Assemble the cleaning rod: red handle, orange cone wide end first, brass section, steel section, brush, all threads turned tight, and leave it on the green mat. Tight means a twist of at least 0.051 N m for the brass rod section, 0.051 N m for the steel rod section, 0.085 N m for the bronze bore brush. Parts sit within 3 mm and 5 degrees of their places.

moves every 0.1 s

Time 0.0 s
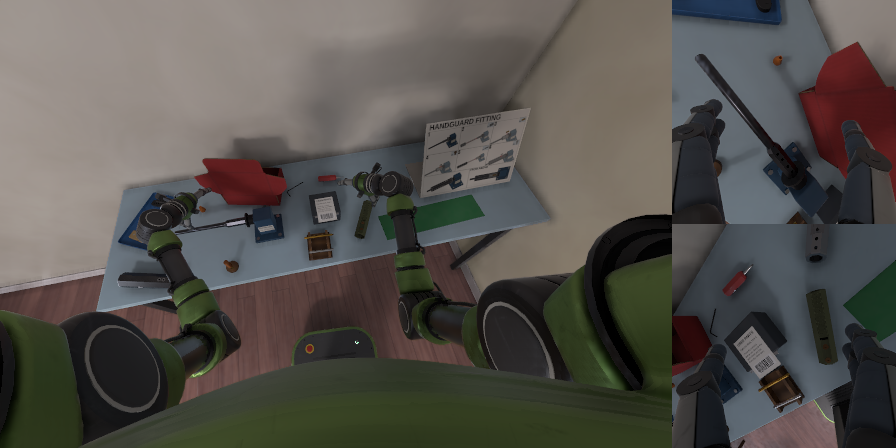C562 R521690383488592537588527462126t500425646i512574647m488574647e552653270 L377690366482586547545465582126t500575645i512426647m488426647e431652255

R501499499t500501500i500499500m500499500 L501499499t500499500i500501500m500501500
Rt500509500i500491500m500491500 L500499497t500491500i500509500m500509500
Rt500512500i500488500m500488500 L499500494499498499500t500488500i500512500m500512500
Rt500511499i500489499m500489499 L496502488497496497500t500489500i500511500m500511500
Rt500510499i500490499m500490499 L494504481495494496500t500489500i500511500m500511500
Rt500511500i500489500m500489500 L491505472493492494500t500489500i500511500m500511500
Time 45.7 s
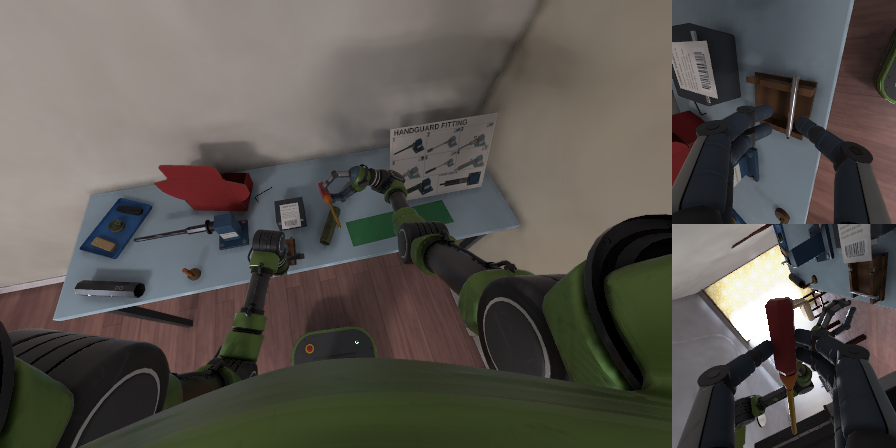C562 R493670372407515465526591469019t500482644i512518646m488518646e552636310 L452719332493588547513548413025t500521645i512480647m488480646e444655235

L498517503
L498520504501501500500
L499522504
L499520503
L499516503t500497500i500504500m500504500
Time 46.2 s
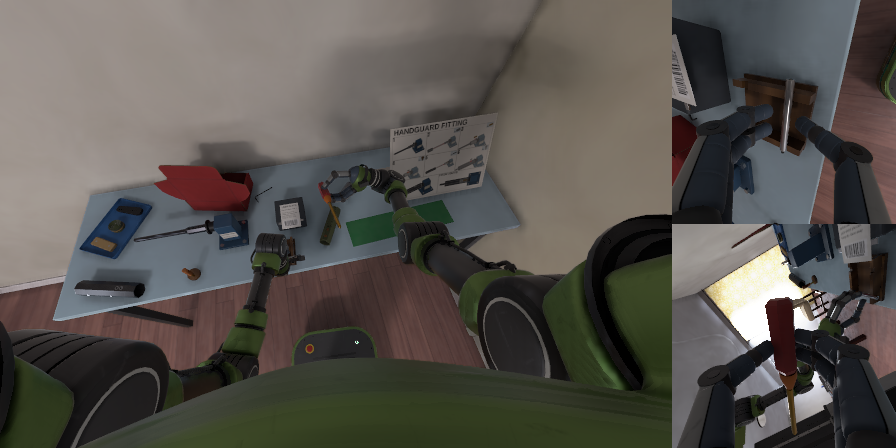C562 R493670372407515465526591469019t500482644i512518646m488518646e552636310 L451729334493588548512548413025t500521645i512480647m488480646e444655238

L499511502t500496500i500505500
L500508501t500496500i500505500m500504500
Lt500496500i500505500m500504500
Lt500496500i500505500m500504500
Lt500496500i500505500m500504500
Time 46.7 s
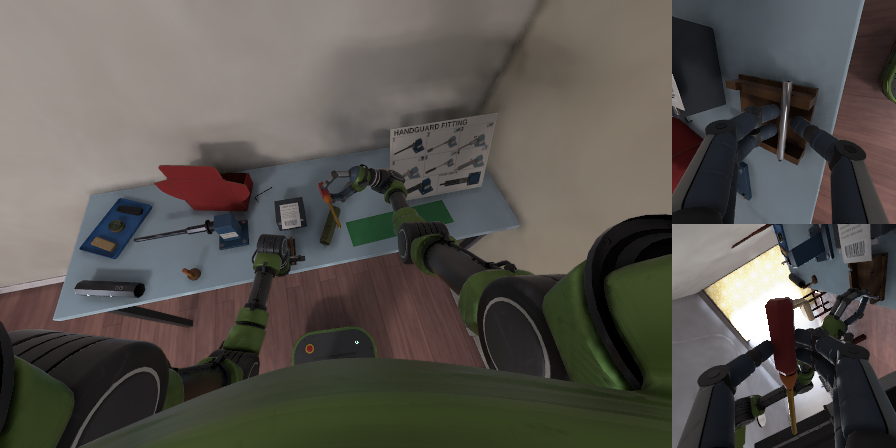C562 R493670372407515465526591469019t500482644i512518646m488518646e552636310 L451731335493588548513548413013t500516645i512486647m488485646e445655239

Lt500496500m500505500
Lt500497499i500503499m500502499
Lt500489495i500510496m500508497
Lt500481490i500516492m500514493
Lt500480490i500517492m500516493
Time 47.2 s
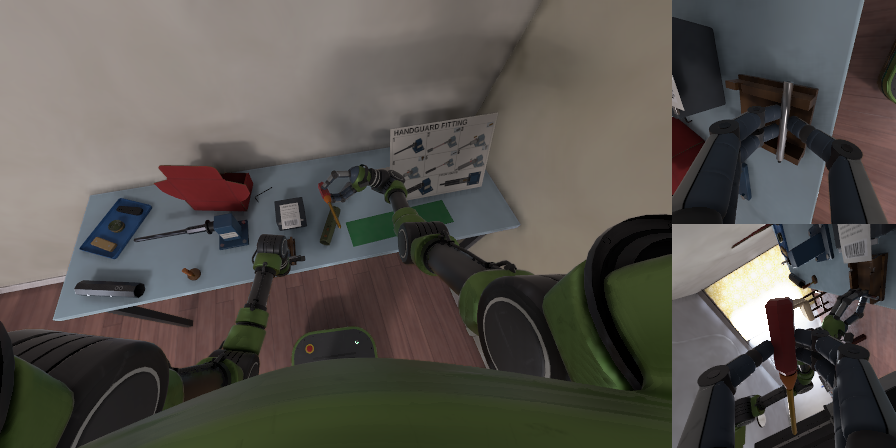C562 R493670372407515465526591469019t500482644i512518646m488518646e552636310 L451731335493588548513548413004t500511644i512490646m488490645e445655239

Lt500481490i500518491
Lt500480489i500519491m500517492
L500498499
L500495498m500518492
L500490497t500480489i500520490
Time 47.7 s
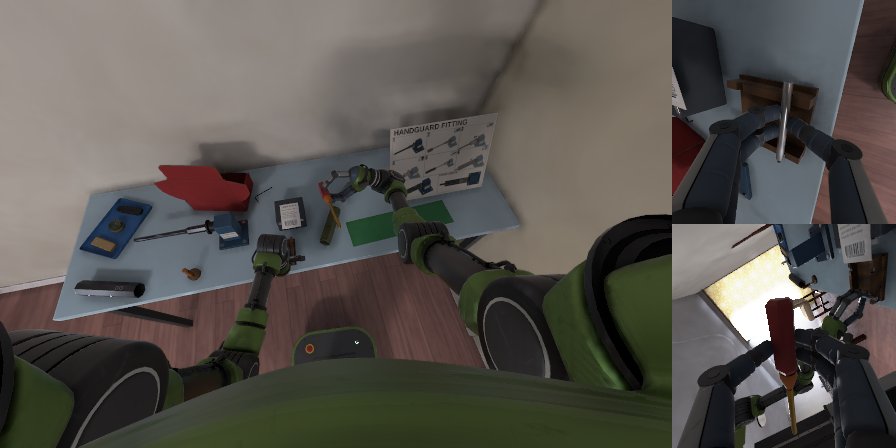C562 R493670372407515465526591469019t500482644i512518646m488518646e552636310 L451731335493588548513548413003t500510643i512490646m488490646e445655239

L500484495
R498499499500501500500 L500477494501499500500
R497501501501503500500 L498472493501497501500
R493504503502506500500 L496469492502494502500
R490508506503510500500 L493468492504491504500
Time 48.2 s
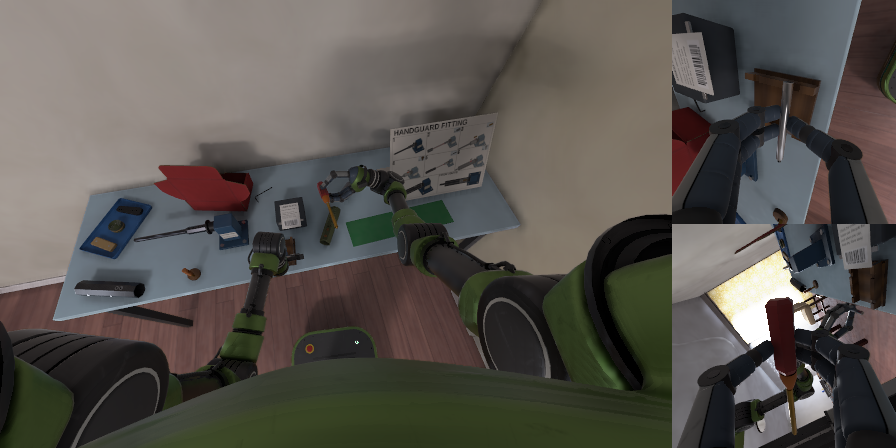C562 R492670372406515468525592469019t500482644i512518646m488518646e552636309 L450721333491587548515549414003t500510643i512490646m488490646e444655235

R486511509504513500500 L490469493505488505500
R483514512505516501500 L487471494507485506500
R479514514506519501500 L485472495508483506500
R478514516507521500500 L485473495508481506500t500481490
R477513516507521500500 L484473495508481507500
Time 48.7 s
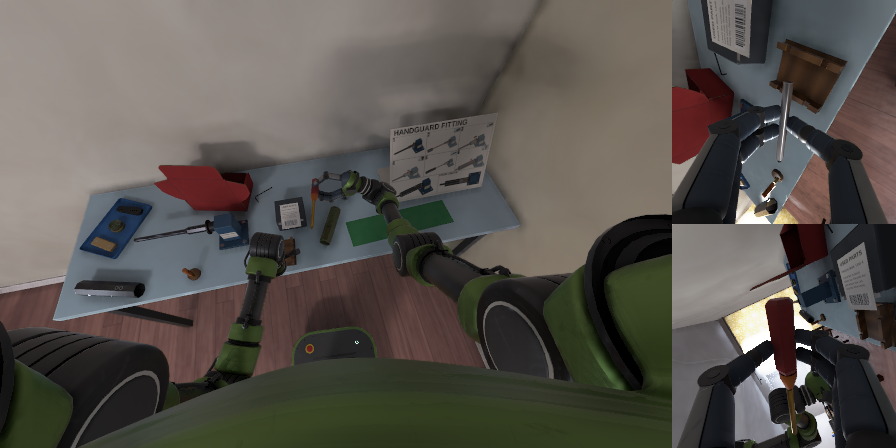C562 R483677380401516496516595472019t500482644i512518646m488518646e549639304 L444708330470580553530560426003t500510643i512490646m488490646e443654229

R478512517507521499500 L484473495508481507500
R478512516506521499500 L483473495508481507500
R479511515506521499500 L483473497508481506500
R480511512507521498500 L482472499509481506500
R481510509507520497500 L482471502509481506500
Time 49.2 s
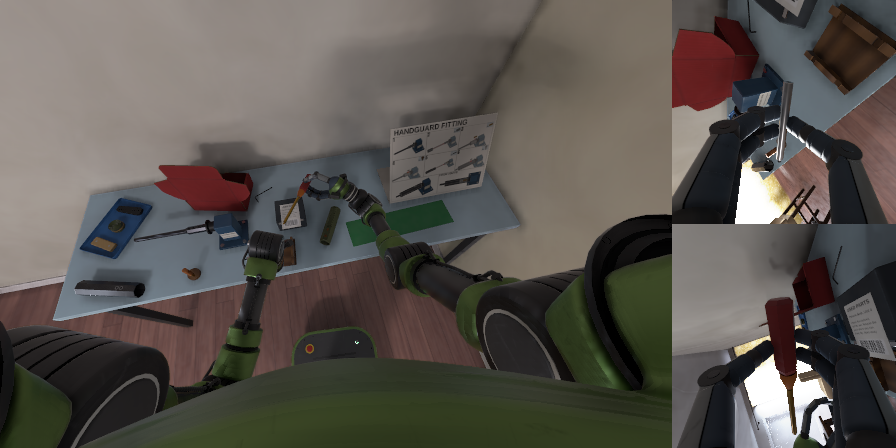C562 R474682388405516528510597478019t500482644i512518646m488518646e545643298 L436696329448570550542571444003t500510643i512490646m488490646e443654227

R482510506507519496500 L483472505509481506500
R483510503506517496500 L486473508508482506500
R485509500506514496500 L491477511507485505500
R488507499505511497500 L496481514505488504500
R492504498503508498500 L501487515504491503500
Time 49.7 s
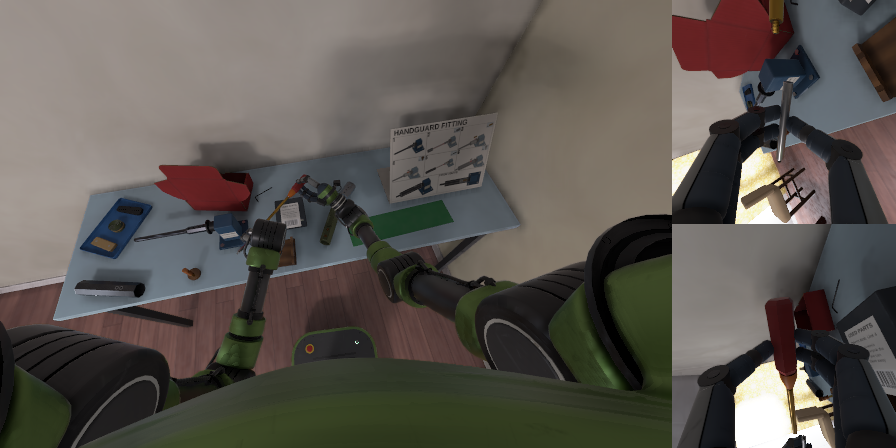C562 R467687390415518549512598484019t500482644i512518646m488518646e541645292 L431686334433561543548579462003t500510643i512490646m488490646e444655233

R496502498 L504492515
R498501498501502499500 L506496512
L506498509
L504499505
hold
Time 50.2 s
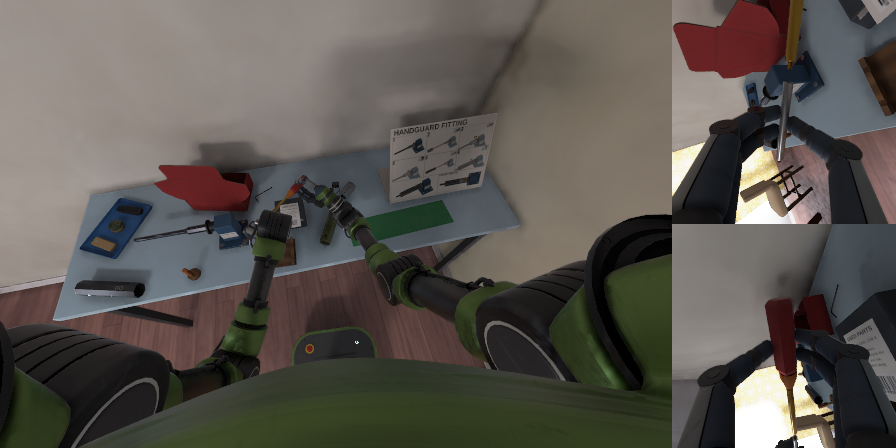C562 R466687389417518552513598485019t500482644i512518646m488518646e540646290 L432684339431559541548581465003t500510643i512490646m488490646e445655239

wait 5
Lt500482491m500518491
R501498499
R501498500
hold
R501499499500500501500
hold
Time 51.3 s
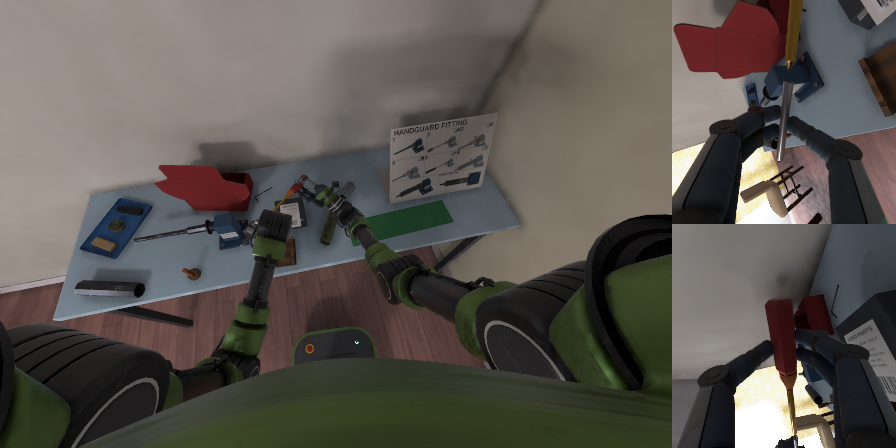C562 R466687390417518552512598485019t500482644i512518646m488518646e540646291 L432684339431559541548580465003t500510643i512490646m488490646e445655239

hold
R500498499
L501499499
L501499500
L502499502
L503499503
L503499504
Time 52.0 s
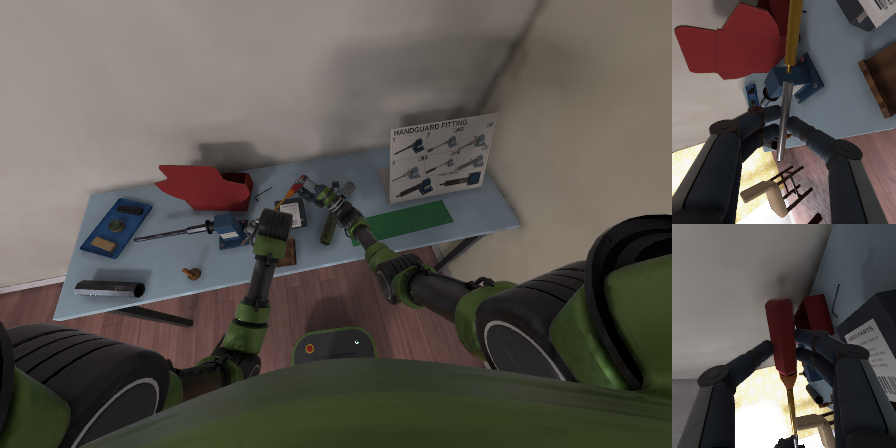C562 R466687390416518552512598485019t500482644i512518646m488518646e540645291 L433684340431559541548581465003t500510643i512490646m488490646e445655240

L503500504
L503500504
L504500504
L503499503
L502499502
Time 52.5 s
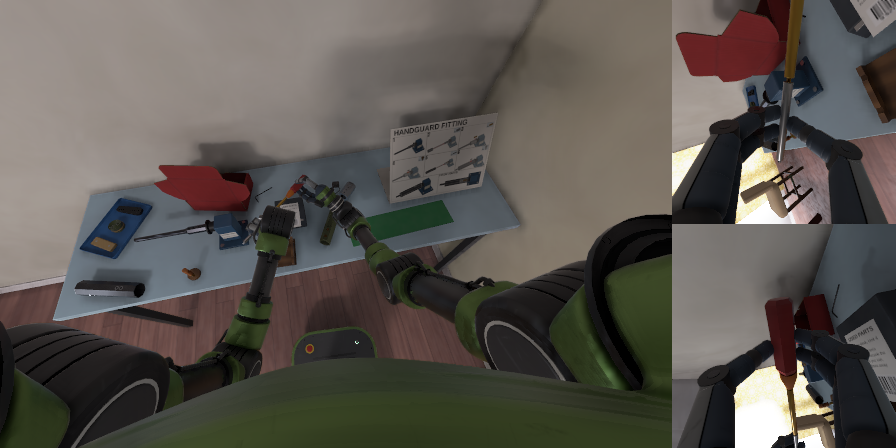C562 R466687390416518552512598485019t500482644i512518646m488518646e540645291 L434684342431559541548581465003t500510643i512490646m488490646e445655242

hold
L501499500
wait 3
R500499498
hold
hold
L501499499502500502500
L501500499503500504500
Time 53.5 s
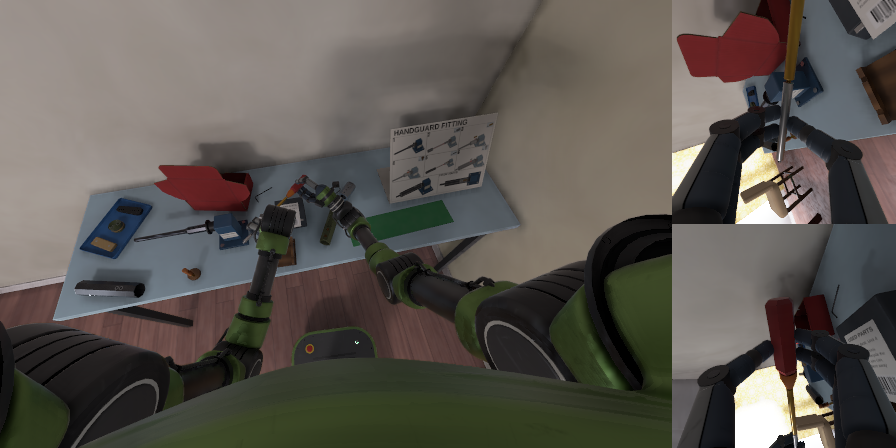C562 R467687390417518552512598485019t500482644i512518646m488518646e540645291 L434684342430559542548581465003t500510643i512490646m488490646e446655242

L501500499505501507500
L501501498507501510500
L502501498509501514500
L502502498511501516500
L502502498511501517500
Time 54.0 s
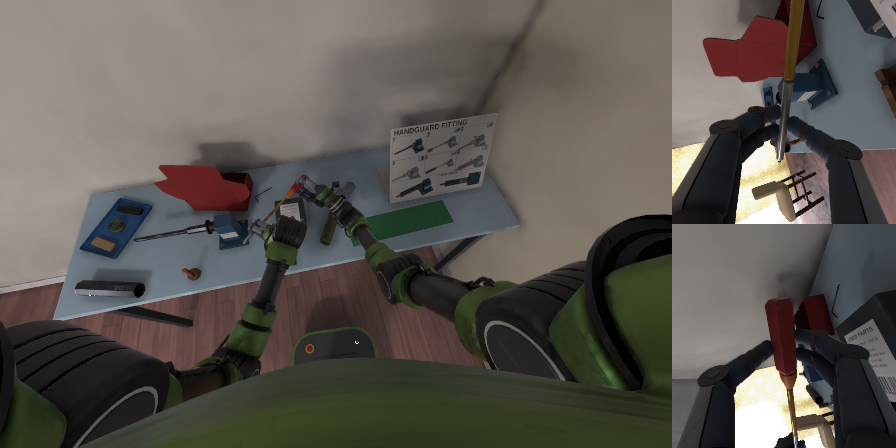C562 R467687390417518552512598485019t500482644i512518646m488518646e540645291 L434685342423542547534591474003t500510643i512490646m488490646e445655238

L501502499512501518500
L501501499512501518500t500483492i500520489m500519490
L501502499512501518500
L501502499512501518500
L501502499512502518500
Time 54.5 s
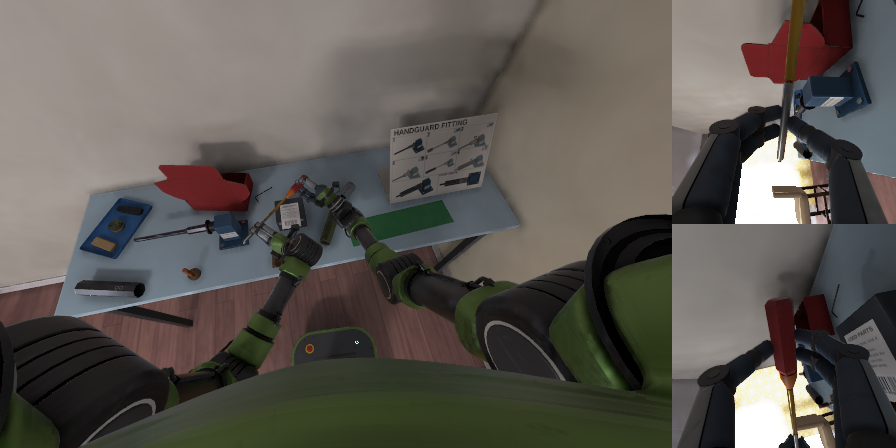C562 R466687390417518552512598485019t500482644i512518646m488518646e540645291 L434685342416511553508599491003t500511644i512491646m488490645e443655236

L501502499512502518500
L501502499511502517500t500481491i500520490
L501501499511501516500
L501501499509501514500t500486494i500515493m500514494
L501501499507501511500t500495498i500505498m500505498
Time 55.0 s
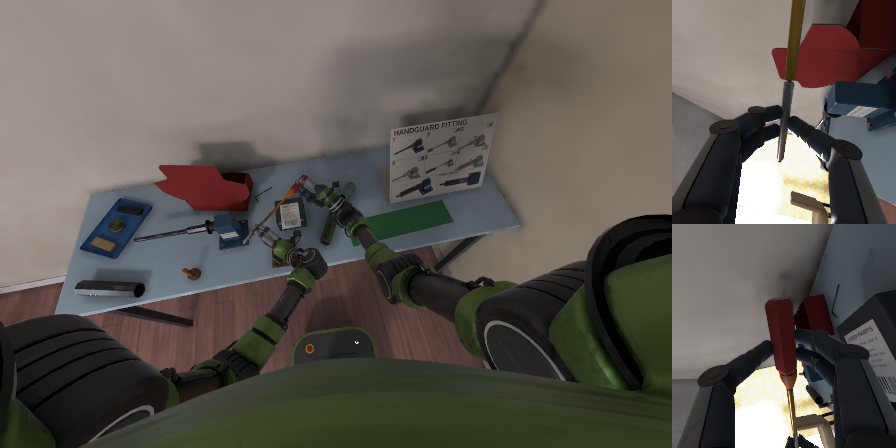C562 R467687390417518552512598485019t500482644i512518646m488518646e540645291 L434685342418481554482598507003t500511644i512491646m488490645e444655237

L501501499505501507500t500501500i500499500m500499500
L500500499503500504500t500502500i500498500m500498500
L500499499t500503500i500497500m500497500
Lt500504500i500496500m500496500
L500499499t500510500i500490500m500491500
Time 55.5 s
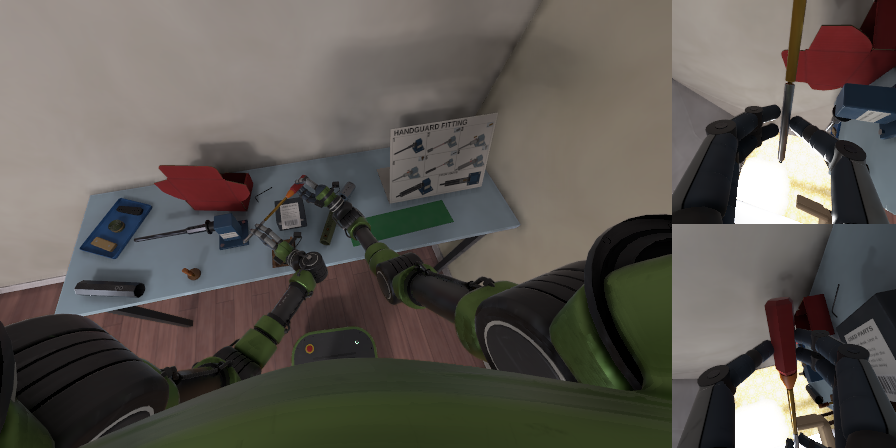C562 R466687390416518552512598485019t500482644i512518646m488518646e540645291 L435685342420473553476596512011t500515644i512487646m488487646e444655239

Lt500512501m500491501
Lt500507501i500493501
Lt500502501m500496501
L501500498i500498500
L504501496t500499500i500499500
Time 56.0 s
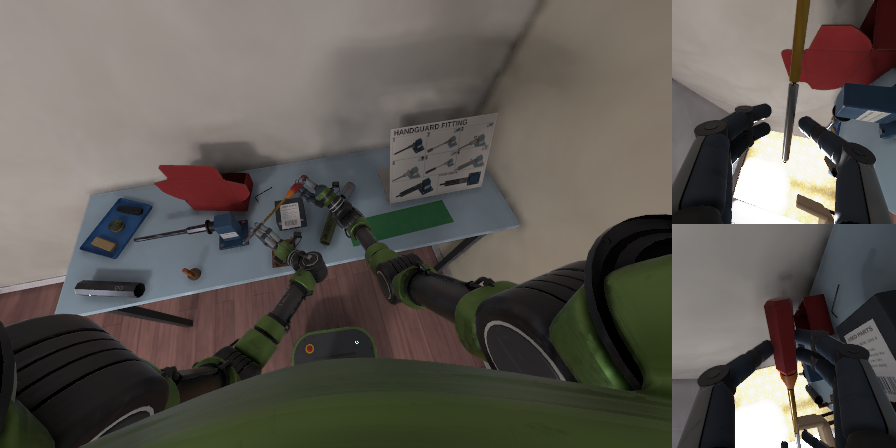C562 R466687390417518552512598486019t500482644i512518646m488518646e540645291 L435686342420474553476596511030t500525646i512478647m488478647e445655239

L508502493
L513503490
L517505486500499499500
L520505482501498498500
L519503478502497496500
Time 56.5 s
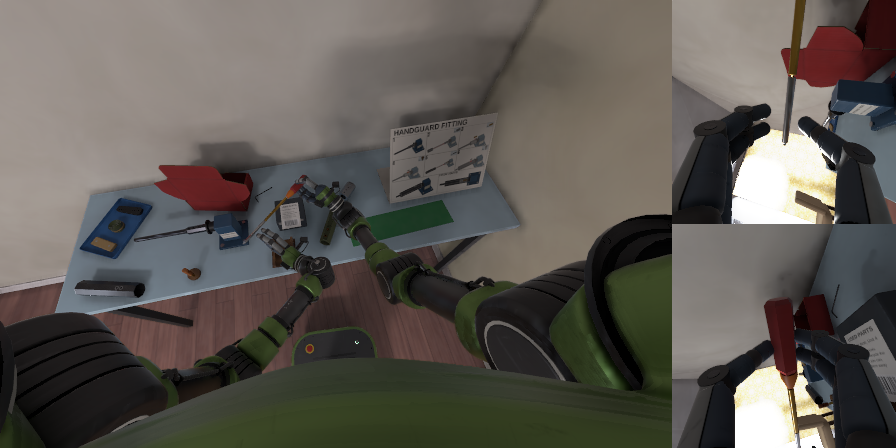C562 R466687390417518552512598486019t500482644i512518646m488518646e540645291 L440687338419474553477597511030t500524645i512477647m488477647e445655239

L515501476503495493500
L508498474505492489500
L501495473506489486500
L495492473506487485500
L491491473506486484500
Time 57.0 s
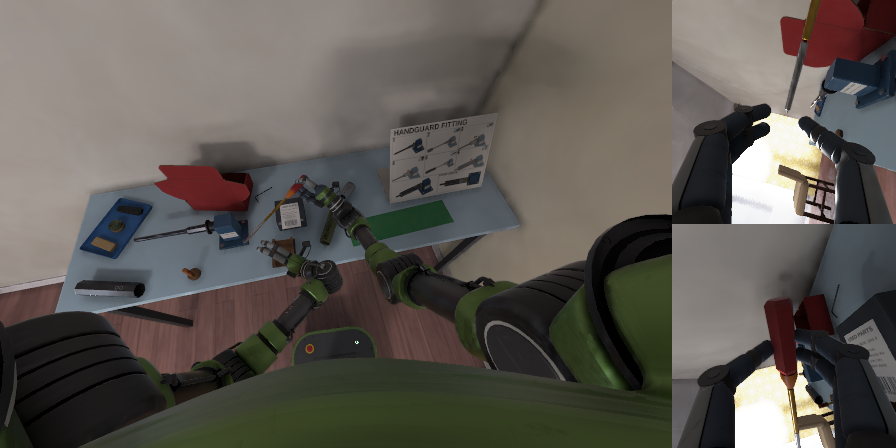C562 R466687390417518552512598486019t500482644i512518646m488518646e540645291 L443687327410485541491598516030t500524645i512477647m488477647e443655236

Ri500476489m500474487 L489491474506485484500
L486492476506485483500
L483493478505485484500
L479493480505484484500
L476493481505484484500
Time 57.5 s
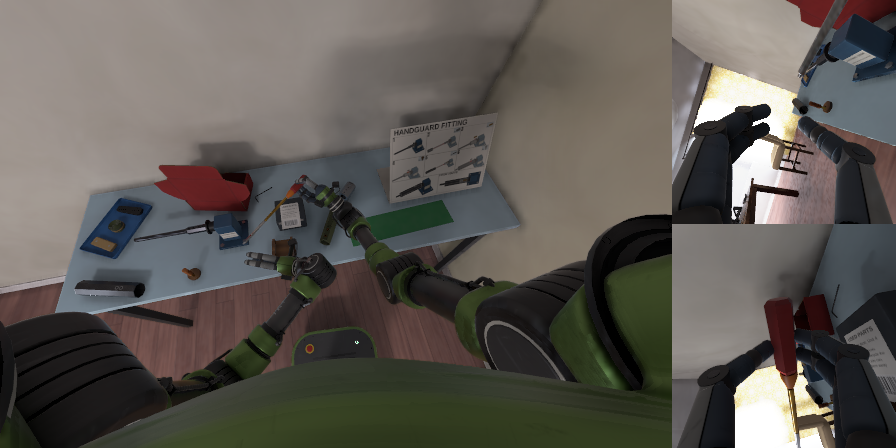C562 R466687390417518552512598486019t500482644i512518646m488518646e540645291 L435684316402508517512596525030t500524645i512477647m488477647e439654232

L473493484505484484500
L470494486505484485500
L468495488506483486500
L466495489507483486500
L465496491508483487500
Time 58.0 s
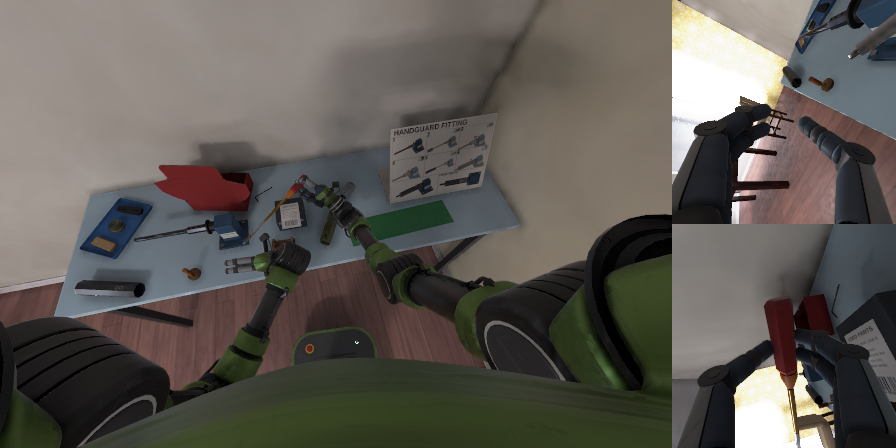C562 R466687390417518552512598486019t500482644i512518646m488518646e540645291 L423682311404528496525590537030t500524645i512477647m488477647e439654226

L463498491508483487500
L463500492509483488500
L463501493510483488500
L463503495510484489500
L464504496511484489500
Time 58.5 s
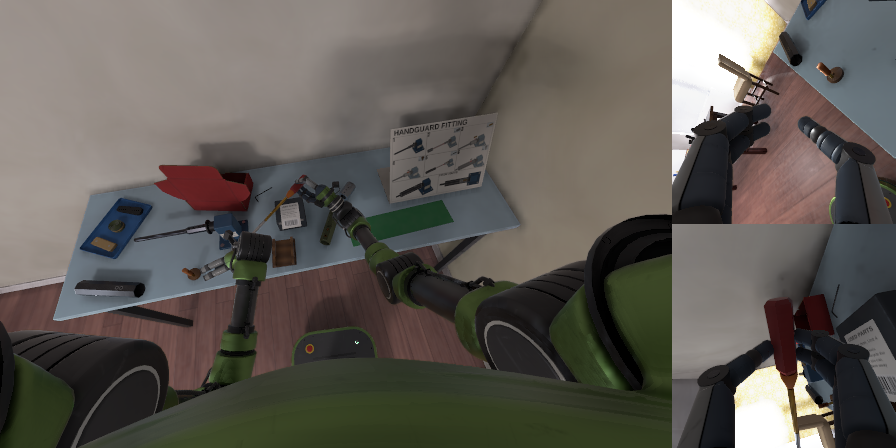C562 R466687390417518552512598486019t500482645i512518646m488518646e540645291 L406683307416549477529577557030t500524645i512477647m488477647e444654224

L466506497511484489500
L468507498512484489500
L469509499512485489500
L471511501513485489500
L472512503513485488500
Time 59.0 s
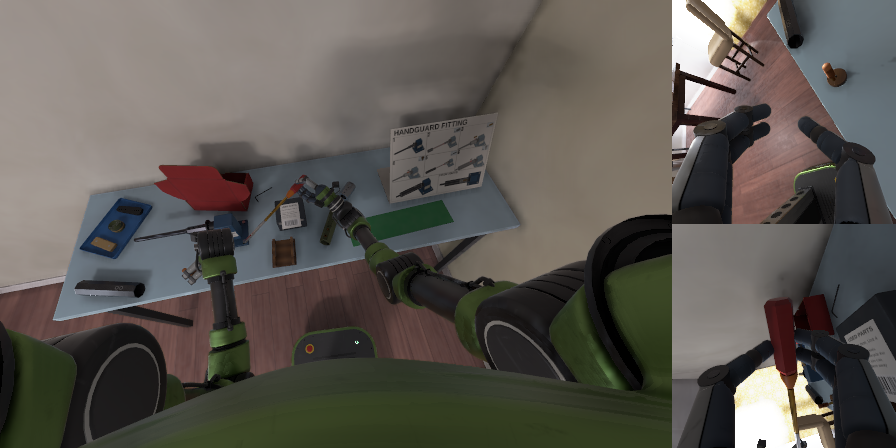C562 R466687390417518552512598486019t500482645i512518646m488518646e540645291 L392688307433567469525560576030t500524645i512477647m488477647e448654228

L474514505513485488500
L476515506513486488500
L477516508513486488500
L479516509513487487500
L479516511513487487500
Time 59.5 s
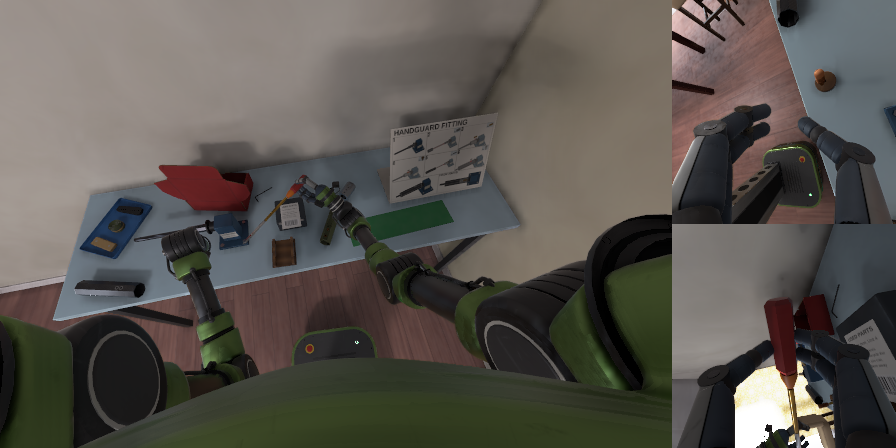C562 R467687390417518552512598486019t500482644i512518646m488518646e540645291 L382696310454584471517540590030t500524645i512477647m488477647e447655235

L480517511513487486500
L480517512513487486500
L479517511513487486500
L478516511513488486500
L477515510513488486500
